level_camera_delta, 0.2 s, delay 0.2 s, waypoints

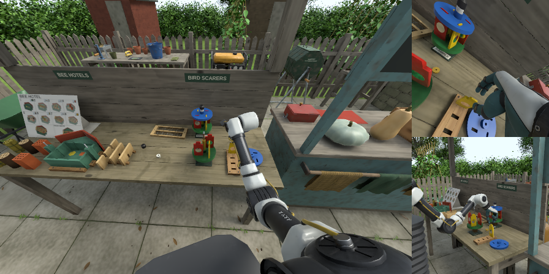R 169 541 574, -1 100 0, 4 0 100, 24, tips 15 27 124, 24 66 125, 6 66 125, -10 40 66, -21 39 60. Base. Camera 689, 0 68 73, 100 0 0

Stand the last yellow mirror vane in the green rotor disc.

R500525499500500500490t500506500i500496500m500494500r500500500l500500500 B500500500
